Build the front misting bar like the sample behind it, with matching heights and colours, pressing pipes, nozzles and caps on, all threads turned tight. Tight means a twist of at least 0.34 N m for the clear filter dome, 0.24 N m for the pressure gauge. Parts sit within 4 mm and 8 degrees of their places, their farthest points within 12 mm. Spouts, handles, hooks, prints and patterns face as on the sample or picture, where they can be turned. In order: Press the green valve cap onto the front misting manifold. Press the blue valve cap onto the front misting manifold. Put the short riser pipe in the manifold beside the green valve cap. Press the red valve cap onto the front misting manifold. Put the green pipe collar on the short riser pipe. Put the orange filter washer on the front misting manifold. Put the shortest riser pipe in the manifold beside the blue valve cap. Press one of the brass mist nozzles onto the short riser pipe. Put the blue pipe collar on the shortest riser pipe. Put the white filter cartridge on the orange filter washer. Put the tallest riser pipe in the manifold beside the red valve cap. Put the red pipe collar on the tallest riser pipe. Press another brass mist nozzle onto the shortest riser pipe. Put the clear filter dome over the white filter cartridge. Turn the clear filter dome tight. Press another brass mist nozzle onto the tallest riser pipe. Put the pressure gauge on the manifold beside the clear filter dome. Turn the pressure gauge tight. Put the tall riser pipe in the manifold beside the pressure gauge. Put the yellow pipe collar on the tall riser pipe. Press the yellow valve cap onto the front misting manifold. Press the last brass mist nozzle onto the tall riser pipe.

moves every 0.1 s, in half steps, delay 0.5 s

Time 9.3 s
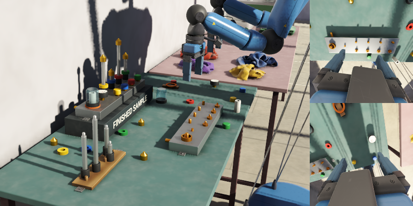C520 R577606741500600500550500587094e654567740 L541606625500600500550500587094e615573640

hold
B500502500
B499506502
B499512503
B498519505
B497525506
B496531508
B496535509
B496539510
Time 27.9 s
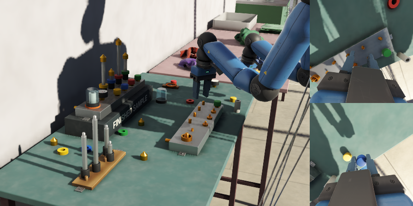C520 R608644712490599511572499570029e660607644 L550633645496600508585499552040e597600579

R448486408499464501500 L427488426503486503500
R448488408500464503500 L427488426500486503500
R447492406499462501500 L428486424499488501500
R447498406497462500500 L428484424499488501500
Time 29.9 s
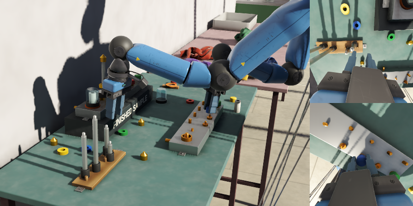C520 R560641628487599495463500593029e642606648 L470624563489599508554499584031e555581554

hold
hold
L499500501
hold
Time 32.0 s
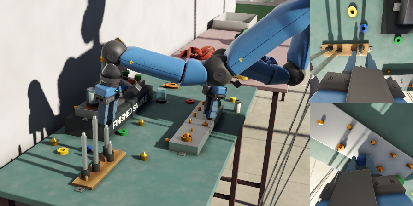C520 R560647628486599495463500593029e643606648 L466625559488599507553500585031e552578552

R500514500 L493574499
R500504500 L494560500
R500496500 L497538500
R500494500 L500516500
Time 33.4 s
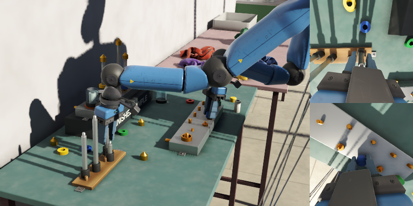C520 R560647628487599495463500593029e644606649 L465643559488599507553500585031e552579552

L501500499
hold
R501498501 L500498500
R501484501500502500500 L500484500
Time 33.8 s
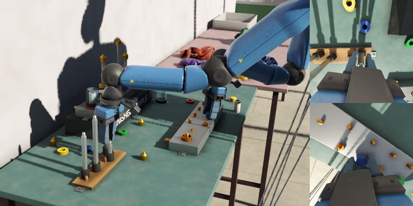C520 R560647628486599494463500593040e644606649 L465643559488599507553500585022e552579552

R500468506500504500500 L503468503
R496456526500512503500 L512464516500502500500
R490452550497520506500 L526468534501506501500
R483460576498526509500 L543468557501510501500
R478474596498530509500 L558466576501512501500
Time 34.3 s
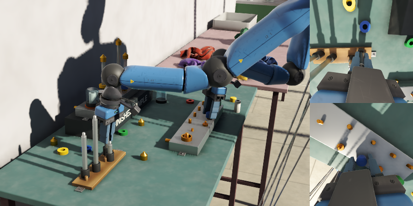C520 R560647628487599494462500593040e643606649 L465643559488599507553500585014e552579552

R476488605498532509500 L564468584501514501500
R473494605500532508500 L565470586501516501500
R474500603502530510500 L565474586503516503500
R474502603502530510506 L565478586503514503500
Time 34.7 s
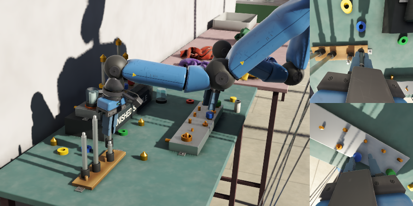C520 R559638633484599495471500596040e642606649 L468636563488599508555500584014e555582554

R476506605502532510500 L568482586501516501500
R474508606502532510500 L571486585503518500500
R474510606502532510500 L572492584504518501500
R474510606503534511500 L572496584503516503500
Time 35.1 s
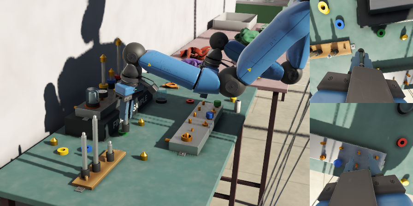C520 R554634656477597498494501600040e641606652 L482629580487599510563500577014e566590560

R477510606505534510500 L575500584501518501500
R477510606505534510500 L577502582503518500500
R477512606506534511500 L575504581503518500500
R477514606508536510500 L575506581501520499500
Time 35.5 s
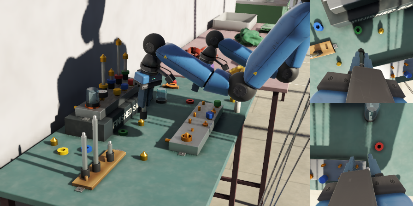C520 R548635679470595505518500598040e638606656 L497625599487598513572500569014e575595565

R476514607506536508500 L574506583500520500500
R474512606506534508500 L572506581499518499500
R476512605507534507500 L572504581497518497500
R476514605507534507500 L574502583497520497500
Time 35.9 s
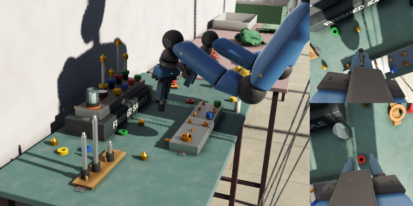C520 R543638703466593515542501591046e633604661 L514625617487598517581500559014e585599570

R476514605507532507500 L572502584496520496500
R477516603506532505500 L570504584496516496500
R476520602507528504500 L568510583494514497500
R477524595506522503500 L564516579496512499500
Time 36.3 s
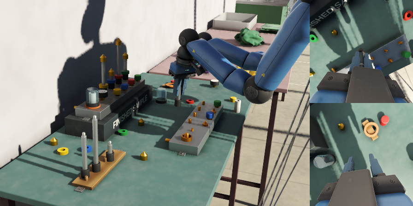C520 R538641726466590528565501576046e626601669 L530626635490598518589501547014e591599575

R482522570503516503500 L548518560499508499500
R488516543503508503500 L530514538
R492508517 L515506516
R496500502 L506500503
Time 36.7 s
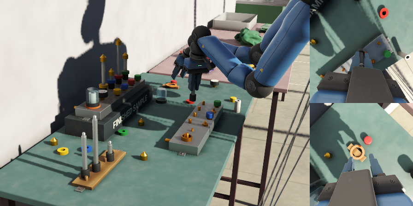C520 R534644750471587540582501558046e616593679 L547627654495599515594500534014e594597584

hold
hold
L499506499
L499514499
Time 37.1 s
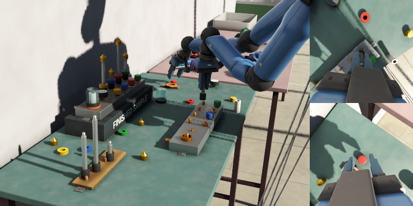C520 R530649766475585546588501547046e606582690 L557631667496599513596500528014e596594591

L501514499
L501512499
L501514499
L500516500
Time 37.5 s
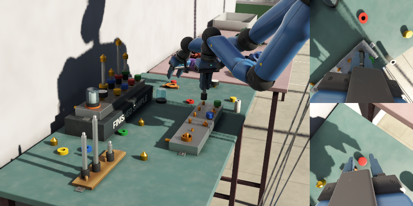C520 R530649767475585547588500547046e606582691 L558631668496599514596500528014e596594591

L500516500
L500516500
L500514500
L501518499
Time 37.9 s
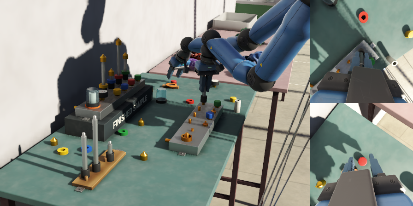C520 R530649767475585547588500547046e606582691 L558634668496599513596500528014e597595591

L501524499
L500528500
hold
hold
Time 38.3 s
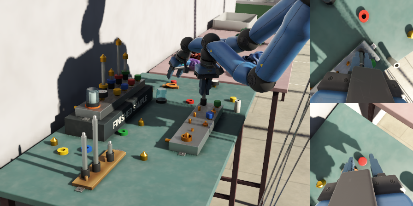C520 R530649767475585547588500547046e606582691 L558637668496599514596500528014e597595590

L500538497
L500546497
L500548497
hold
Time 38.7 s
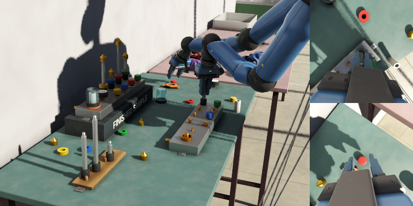C520 R530649766474585547588501547046e606581691 L558637668495599514596500528014e597595590

hold
R494520503 L500530497
R494534503 L500516497
R494536503 L500504497
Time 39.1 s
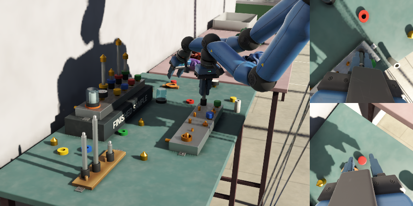C520 R530648766474584547588501547046e606581691 L558638668496599514596500528014e597595591

R499526501 L501496499
R501514499 L501494499
hold
hold
